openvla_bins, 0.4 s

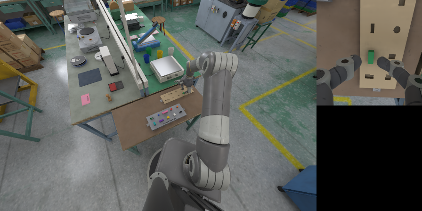R 251 -147 1015, 0 51 86, -43 -78 46, 26, tips 0 -26 176, 30 124 157, 0 24 178, -30 124 157. Base. Head 20 60. Camera 883, 0 -50 -87

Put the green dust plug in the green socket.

136 126 136 128 128 128 45 128 128 128 128 128 128 128 128 128 128 128 128 128 128 128 128 128
